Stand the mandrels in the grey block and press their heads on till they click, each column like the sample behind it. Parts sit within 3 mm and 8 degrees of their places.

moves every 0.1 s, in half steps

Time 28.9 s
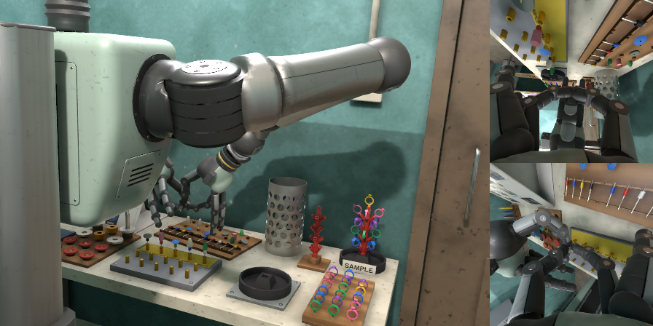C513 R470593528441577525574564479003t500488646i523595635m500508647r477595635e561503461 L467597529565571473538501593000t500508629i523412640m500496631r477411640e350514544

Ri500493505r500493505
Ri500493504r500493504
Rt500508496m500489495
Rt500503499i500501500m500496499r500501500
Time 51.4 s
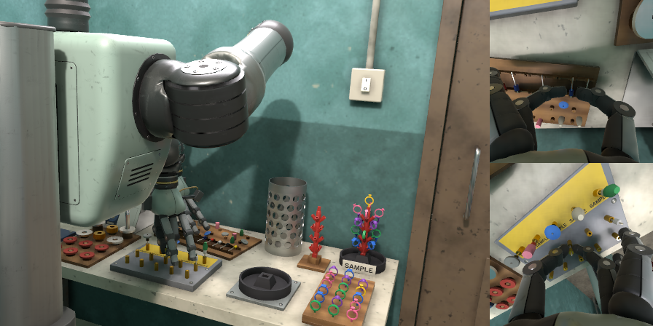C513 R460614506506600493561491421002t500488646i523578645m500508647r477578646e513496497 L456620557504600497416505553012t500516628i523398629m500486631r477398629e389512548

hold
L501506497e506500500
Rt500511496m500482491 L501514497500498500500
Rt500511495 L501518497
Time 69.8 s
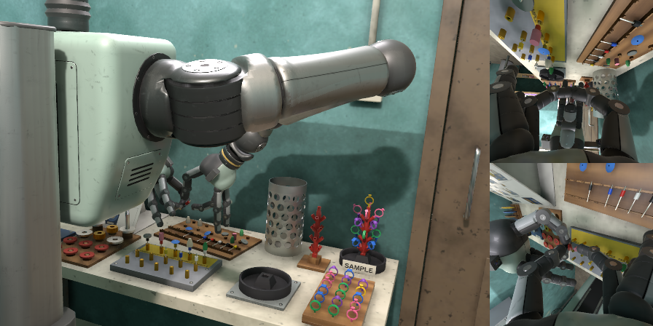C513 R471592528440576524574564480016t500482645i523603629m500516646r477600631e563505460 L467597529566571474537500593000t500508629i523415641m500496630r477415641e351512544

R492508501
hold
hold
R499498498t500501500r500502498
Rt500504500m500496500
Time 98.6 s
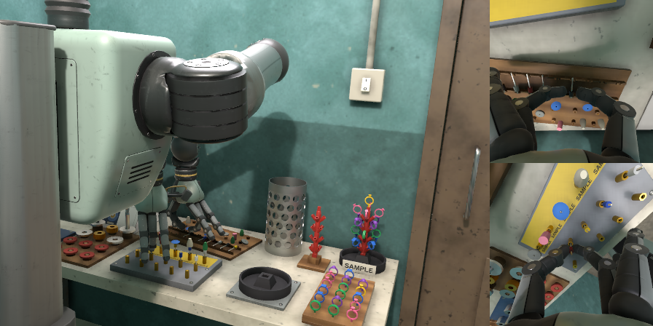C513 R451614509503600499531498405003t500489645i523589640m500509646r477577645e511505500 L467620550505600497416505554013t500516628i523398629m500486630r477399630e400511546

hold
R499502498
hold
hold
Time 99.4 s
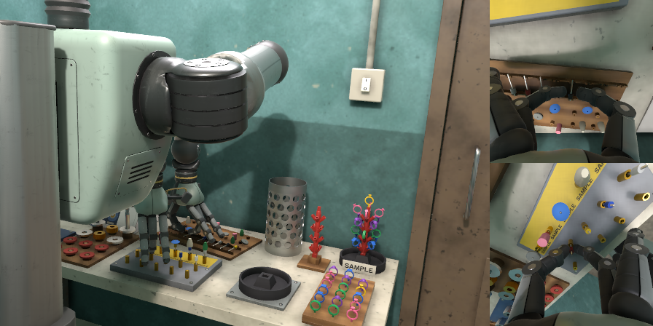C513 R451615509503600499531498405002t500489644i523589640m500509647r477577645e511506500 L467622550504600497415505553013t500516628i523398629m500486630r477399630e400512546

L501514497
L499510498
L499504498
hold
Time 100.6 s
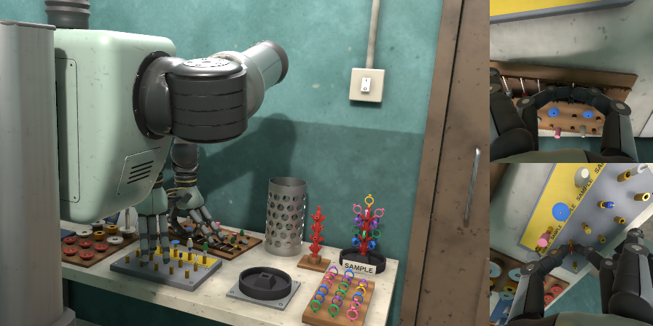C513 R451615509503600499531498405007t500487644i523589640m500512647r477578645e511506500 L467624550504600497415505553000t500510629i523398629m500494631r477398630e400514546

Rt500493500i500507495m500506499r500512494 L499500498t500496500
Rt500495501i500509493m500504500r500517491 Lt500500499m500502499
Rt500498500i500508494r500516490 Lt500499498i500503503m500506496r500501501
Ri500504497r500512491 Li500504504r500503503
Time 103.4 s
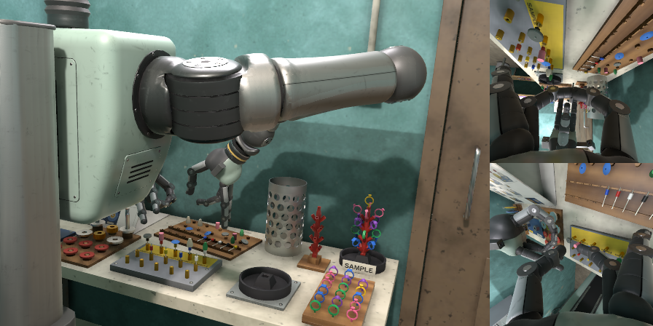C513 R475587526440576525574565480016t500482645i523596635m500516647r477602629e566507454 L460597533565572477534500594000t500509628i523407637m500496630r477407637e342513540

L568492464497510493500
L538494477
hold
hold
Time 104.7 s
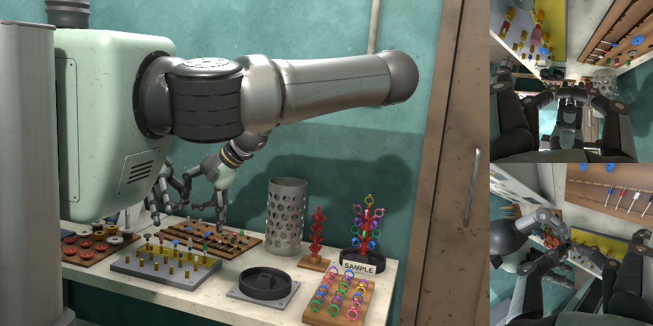C513 R472591527441577524574564479016t500482645i523596635m500516647r477602629e564509458 L467597529566571474537500593000t500509628i523407637m500496630r477407637e350514544

R496504500
R497500497
hold
hold
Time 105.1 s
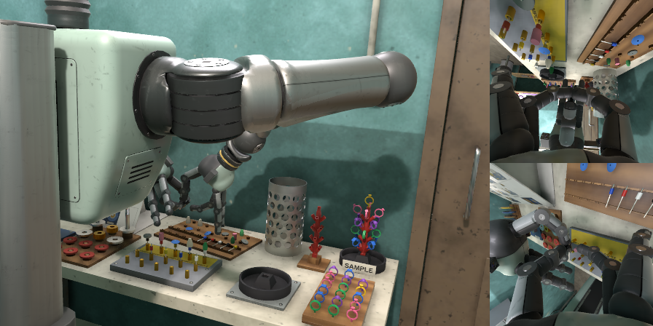C513 R471592527441577525574564480016t500482645i523596635m500516647r477602629e564509459 L467596529566571474537500593000t500509628i523407637m500496630r477407637e350514544

Rt500502500i500507494m500497500
Rt500504500m500495500
Rm500495500
Rt500504500m500495500
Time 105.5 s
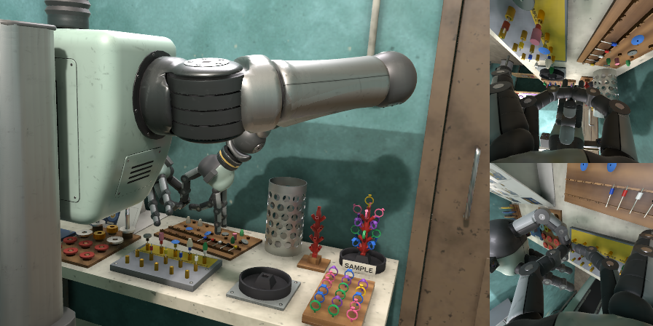C513 R471592527441577525574564480009t500485645i523601631m500512647r477602629e564509459 L467597529566571474537500593000t500509628i523407637m500496630r477407637e350514544

Rt500504500m500495500
Rt500499500m500495500
Rm500495500
Rt500502499m500497498
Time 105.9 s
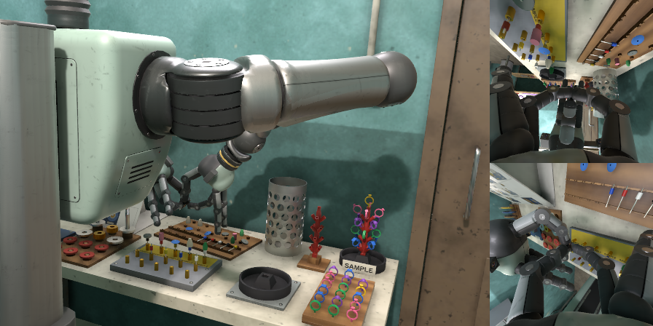C513 R471592527441577525574564480006t500485645i523601630m500508647r477602629e564509459 L467597529566571474537500593000t500509628i523407637m500496630r477407637e350514544

Rt500507498i500499501m500493497r500497503
Rt500506498i500496503m500496497r500494505
Ri500495504
Rt500504499m500495498r500494505
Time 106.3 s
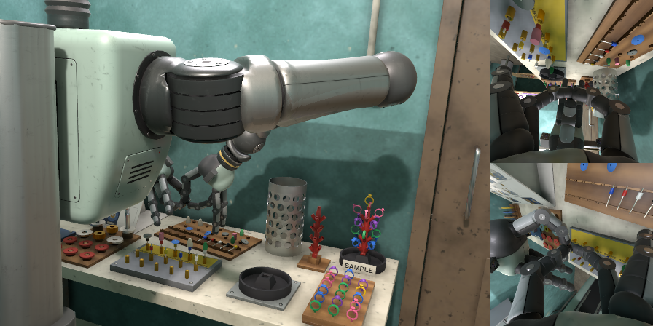C513 R471592527441577525574564480004t500487644i523597634m500508646r477597634e564509459 L467596529566571474537500593000t500509628i523407637m500496630r477407637e350514544

Ri500494504r500494505
Ri500494504m500494498r500493505
Ri500494504r500497502
Rt500505498i500493504m500493497 Lm500502499r500498499
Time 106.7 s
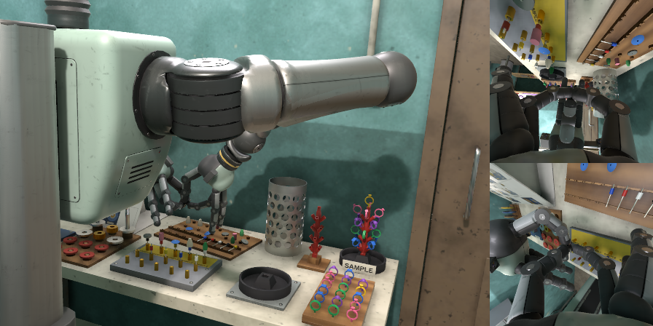C513 R471592527441577525574564480004t500487645i523591638m500508646r477591638e564509459 L467597529566571474537500593000t500509628i523407637m500496630r477407637e350514544

Ri500494504r500498501 Lt500499500m500501500r500499500
Ri500494503r500496502 Lt500501500m500499500
Ri500496502r500495503
Ri500496502m500492497r500495503 Lt500502500m500498500
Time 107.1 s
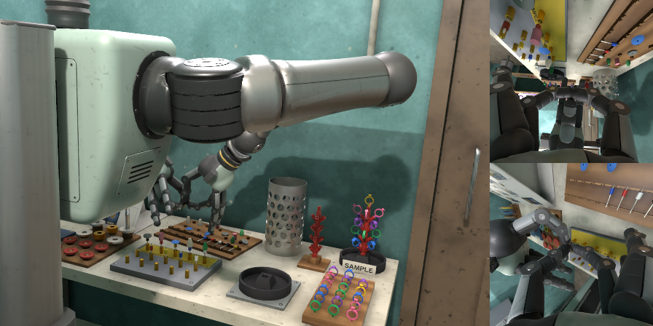C513 R471592527441577525574564480003t500487645i523584642m500508646r477588640e564509459 L467597529566571474537500593000t500509628i523407637m500495630r477407637e350514544

Rt500505498r500494503 Lt500502500m500498500
Ri500497502 Lt500505500m500495500
Rm500492496r500496502 Lt500506500i500495496m500492500r500495496
Rt500506498i500497501r500497502 Li500493494
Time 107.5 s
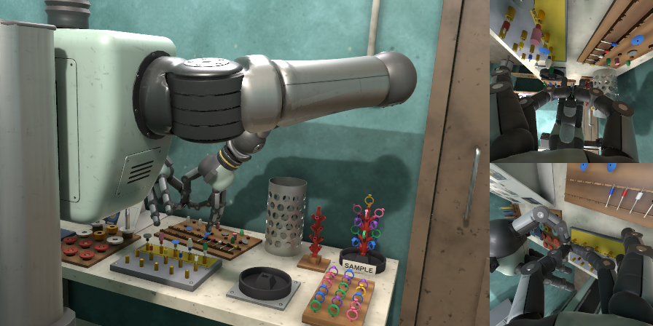C513 R471592527441577525574564480003t500487644i523581644m500508646r477582643e564509459 L467597529566571474537500593006t500514628i523406636m500490630r477406637e350514544

Ri500497501m500491496r500497502 Lt500503501i500492494m500495501r500492493
Rr500497501 Li500494495r500493494
Lr500493494
R505492496i500499501r500498501 L487496501i500498498
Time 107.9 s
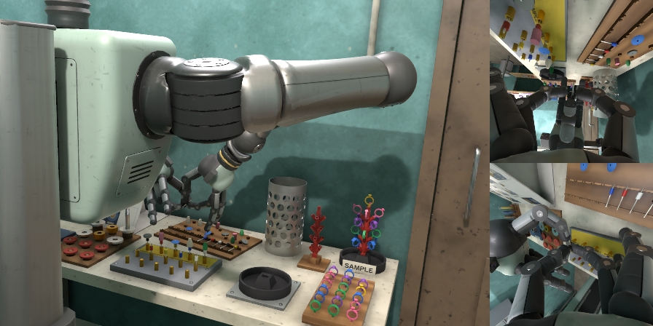C513 R471592527441577525574564480003t500488645i523579644m500508646r477578645e564509459 L466596529566571474537500593012t500516629i523399630m500486631r477402633e350514544

R514482492499502498500m500490496 L464488507502502499500r500494494
R513476489496508495500 L435484514r500496496
R501482485493516488500t500507497 L403486515r500496496
R480492480490526478500m500489495 L387492511r500498498e404492444
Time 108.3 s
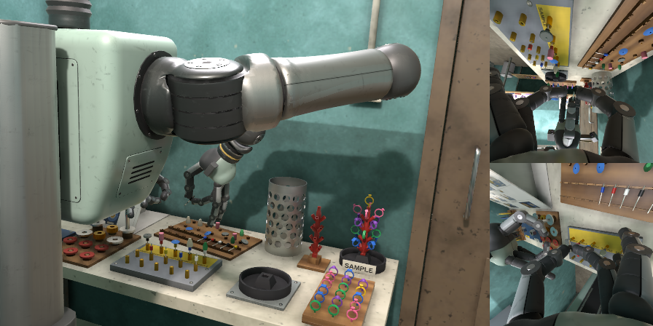C513 R473588525448581527576558471003t500488644i523578645m500508646r477578645e564505457 L450594532566571474537499593012t500516629i523398629m500486631r477401632e336513537

R457502476482536470500 L383496506
R438512472476542466500t500508497m500488495 L393498506498502501500
R427520472474546465500e363442629 L418498503
R424528473471546468500e338454621 L451500501r500498498
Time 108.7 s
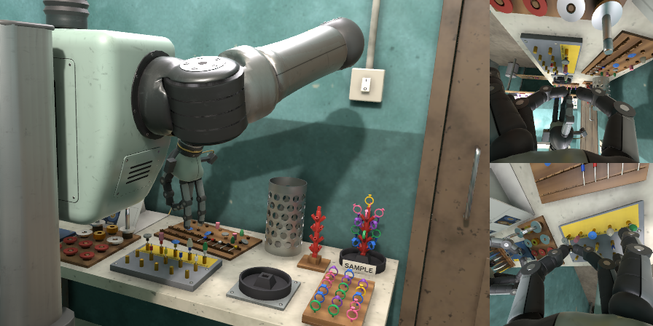C513 R459592519478595522572531438002t500488644i523578645m500508646r477578645e545494479 L429594534566570474538499593012t500516629i523398629m500486631r477402633e318514524

R423534472468548472500e337484605 L480500499
R428536474467546476500e351510580
R435540475466544479500 Lr500495495
R450540481470538483500
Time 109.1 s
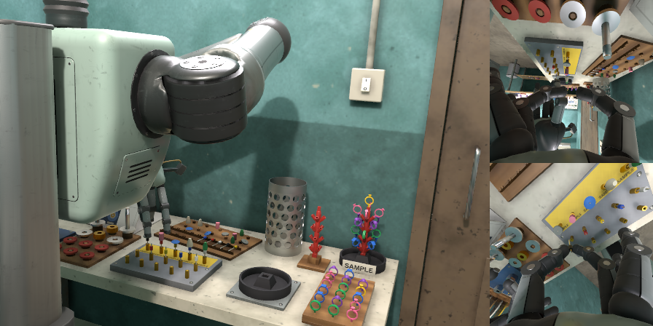C513 R444601514500600501549500413002t500488644i523578645m500508646r477578645e512495498 L428594534566571473538500592012t500516629i523398629m500486631r477403634e317514522

R468534489477528490500
R487528494485516495500
R496528495
R500522496
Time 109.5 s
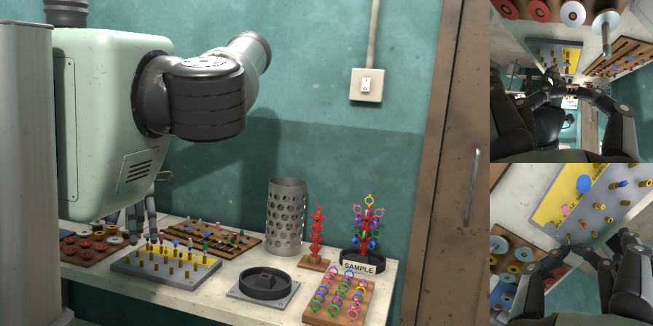C513 R441607513504600491540490409002t500488644i523578645m500508646r477578645e502502501 L428594534566571473538500593012t500516629i523398629m500486631r477402634e317514522

R501512497
hold
L499498498
hold
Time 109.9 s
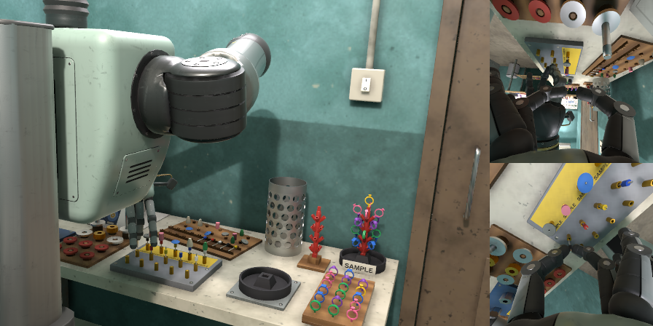C513 R441608513504600491540491409002t500488644i523578645m500508646r477578645e502503502 L428594534566571473538500593012t500516629i523398629m500486631r477402634e317514522

hold
R499500498
R499504498
R499508498500502500500
R501510497
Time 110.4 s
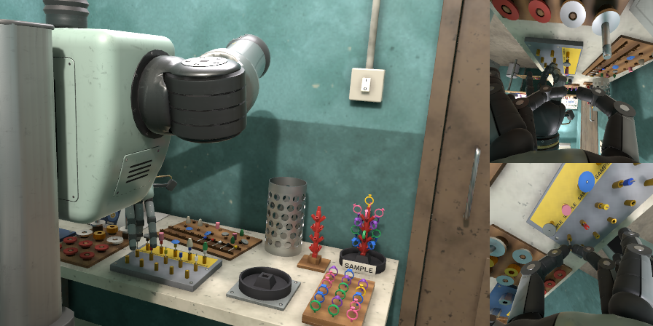C513 R441610513504600491539491408002t500488644i523578645m500508646r477578645e502504502 L428594534566571473538500593012t500516629i523398629m500486631r477402634e317514522

R501510497
R501510497
R501510497
R501510497
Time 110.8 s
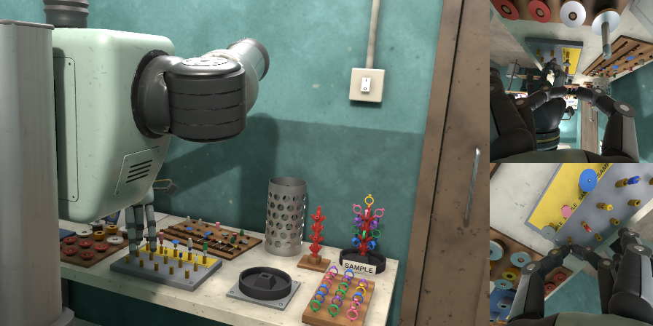C513 R441612513504600491539491408002t500488644i523578645m500508646r477578645e501505502 L428594534566571473538500593012t500516629i523398629m500486631r477402634e317514522

R501510497 L501498497
R501508497
hold
hold
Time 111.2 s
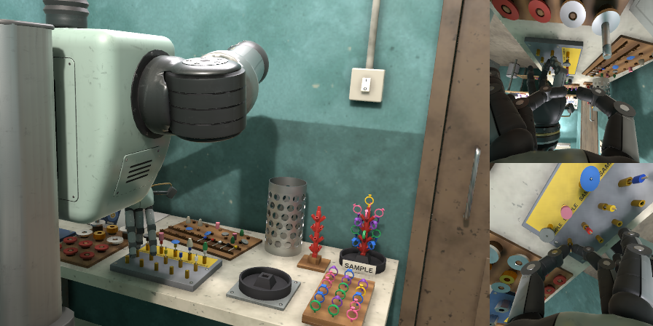C513 R441614513504600491539491408002t500488644i523578645m500508646r477578645e501506502 L428594534566571473538500593012t500516629i523398629m500486631r477402634e317514522

Rt500506497m500489495
Rt500502499m500495498
Rt500499500m500501500
hold
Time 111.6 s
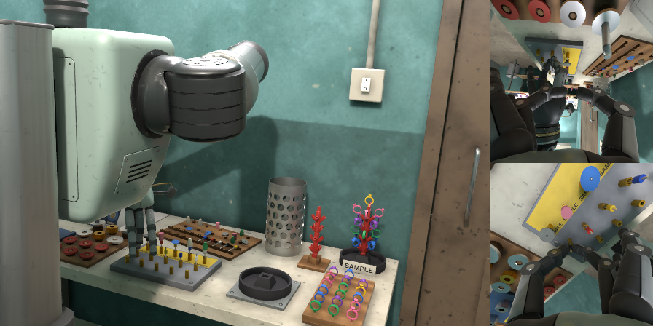C513 R441614513504600491539491408005t500487644i523578645m500510647r477578645e501506502 L428594534566571473538500593012t500516629i523398629m500486631r477402634e317514522

Rt500499500m500501500
Rt500499500
Rt500498500m500502500
Rt500495500i500506497m500506500r500506497
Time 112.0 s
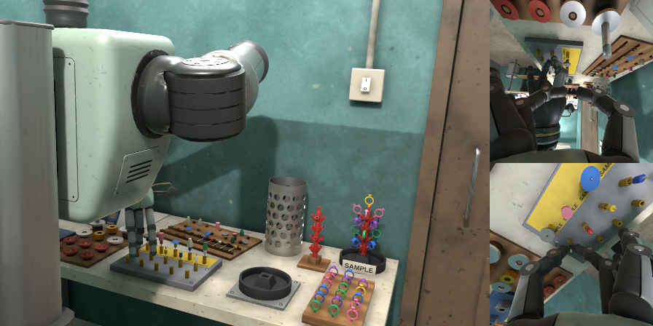C513 R441614513504600491539491408008t500486645i523578645m500511647r477578645e501506502 L428594534566571473538500593012t500516629i523398629m500486631r477402634e317514522

Ri500514492r500514492
Rt500497500i500516491r500515491
Rt500499500i500515490r500515491
R500484496i500512491r500512491
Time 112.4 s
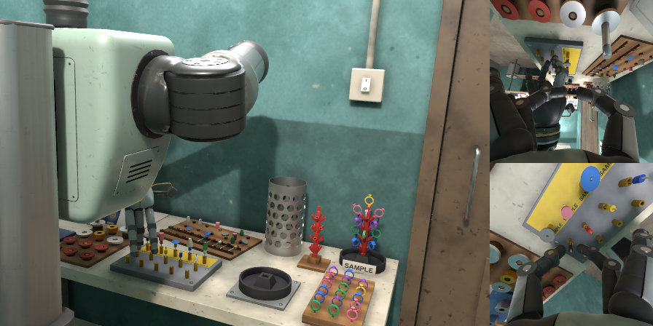C513 R441614513504600491539491408016t500482645i523595635m500516647r477595636e501506502 L428594534566571473538500593012t500516629i523398629m500486631r477402634e317514522

R501462497i500508493r500509493
R507442495i500506495r500506495
R514432491
R523444487
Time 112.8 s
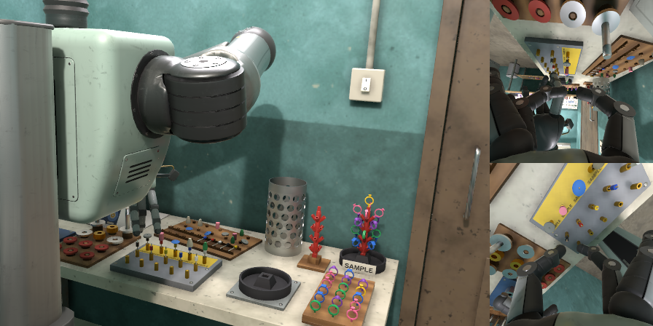C513 R443601512503600492539491408016t500482645i523603629m500516647r477602630e504499501 L428594534566571473538500593012t500516629i523398629m500486631r477402634e317514522

R529462487
R525488488
R518510491
R511514494
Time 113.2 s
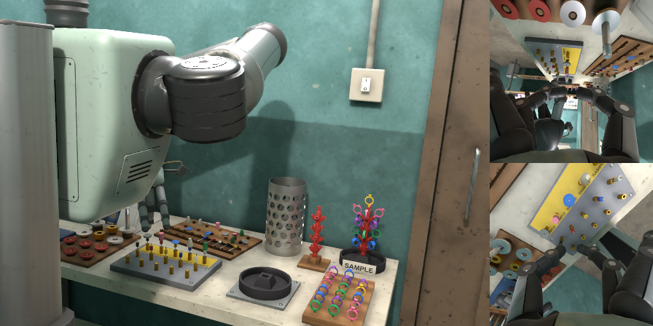C513 R448600510503600491539491408016t500482645i523603629m500516647r477602630e510497499 L428594534566571473538500593012t500516629i523398629m500486631r477402634e317514522

hold
hold
Lr500496496
Lt500504505m500495505
Lt500520514m500479514
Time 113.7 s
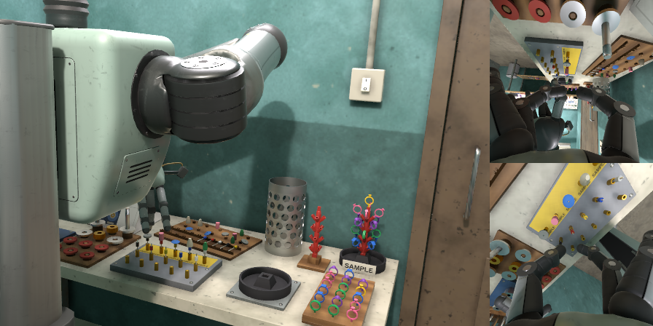C513 R448600510504600491539491408016t500482645i523603629m500516647r477602630e510498499 L428594534566571473538500593016t500518631i523398629m500484633r477403634e316514522

Lt500542518m500457517
Lt500552512m500449511r500493494
Lm500464503
Lt500524498m500478498r500496496
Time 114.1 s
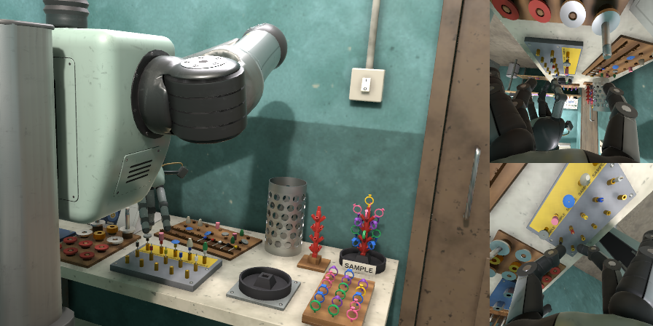C513 R448600510504600491539491408016t500482645i523603629m500516647r477602630e510498499 L428594534566571473538500593116t500567648i523398629m500433648r477398630e317514522

Lt500513497m500490498
hold
Lr500499499
Rt500494503m500506502
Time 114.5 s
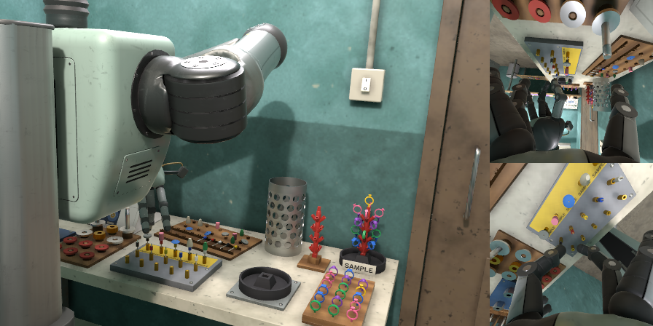C513 R448600510504600491539491408017t500482645i523603629m500516647r477602630e510498499 L428594534566571473538500593126t500576645i523398629m500426647r477398629e317514522

Rt500478506m500522505
Rt500461505m500542503
Rt500450498m500549498
Rt500459495m500538495
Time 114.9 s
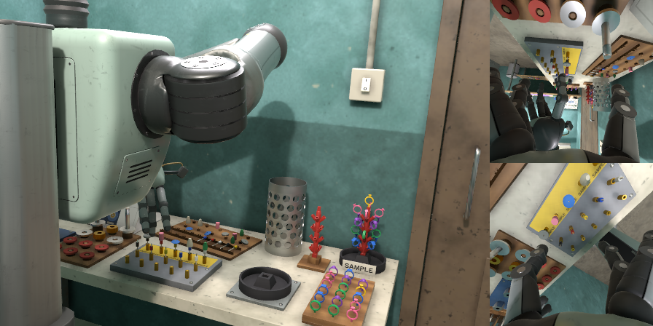C513 R448600510504600491539491408099t500443650i523603629m500560651r477602630e510498499 L428594534566571473538500593126t500576645i523398629m500426647r477397629e317514522

Rt500475495
Rt500487496
Rt500494498
R503498497t500498499m500500499 Lt500498500m500501500
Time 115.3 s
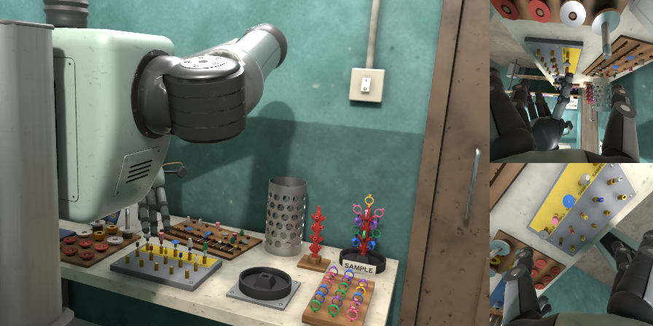C513 R448600510504600491539491408126t500426646i523603629m500573647r477602630e510498499 L428594534566571473538500593126t500576645i523398629m500426647r477397629e317514522

R515500494500504500500t500502499m500496499 L503498497503502501500t500495500m500505500
R529500491500510500500t500507500m500493500 L505496496505506502500t500492500m500508500
R542502493501518502500t500509499m500491500e542500486 L509494495508510503500t500490500m500510500
R553504493501526502500t500510499m500490500e549500482 L511494494508512505500t500490499m500510499
